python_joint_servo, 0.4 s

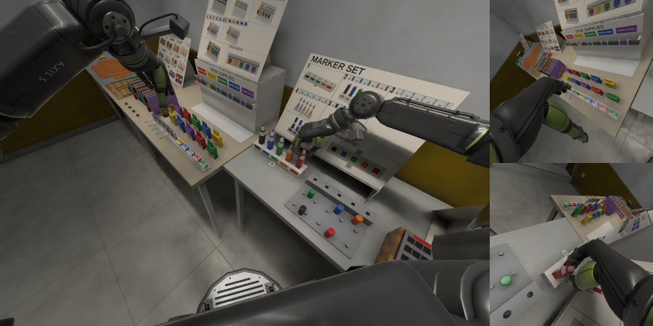R joints 100 75 -104 103 112 -55 -37, 451 -311 111, -1 -1 -100, 54 84 -1, 12, tips 15 34 124, 24 61 125, 6 61 125, -10 41 58, -21 40 52. L joints 100 28 -70 91 -114 96 -123, 554 98 301, 0 0 -100, -100 0 0, 96, tips 15 12 123, 21 -106 124, 4 -106 125, -13 -107 122, -28 -104 102. Torso joints 380. Base. Camera 98 -18 526, 64 -14 -75, -21 -98 0
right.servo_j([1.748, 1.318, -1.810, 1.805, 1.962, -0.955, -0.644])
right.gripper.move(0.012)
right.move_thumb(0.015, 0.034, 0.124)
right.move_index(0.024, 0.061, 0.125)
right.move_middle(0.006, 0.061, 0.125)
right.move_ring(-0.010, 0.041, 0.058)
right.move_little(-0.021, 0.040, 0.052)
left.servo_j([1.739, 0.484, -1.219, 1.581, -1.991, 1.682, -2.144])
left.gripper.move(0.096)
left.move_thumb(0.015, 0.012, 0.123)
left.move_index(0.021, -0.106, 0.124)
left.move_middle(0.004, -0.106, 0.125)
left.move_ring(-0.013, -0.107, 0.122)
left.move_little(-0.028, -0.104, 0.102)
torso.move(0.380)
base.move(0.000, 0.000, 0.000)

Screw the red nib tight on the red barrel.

right.servo_j([1.831, 1.382, -1.896, 2.060, 1.359, -0.879, 0.380])
right.gripper.move(0.000)
right.move_thumb(0.017, 0.048, 0.119)
right.move_index(0.022, 0.053, 0.122)
right.move_middle(0.006, 0.055, 0.122)
right.move_ring(-0.010, 0.041, 0.057)
right.move_little(-0.021, 0.042, 0.051)
left.servo_j([1.739, 0.482, -1.219, 1.578, -1.992, 1.681, -2.145])
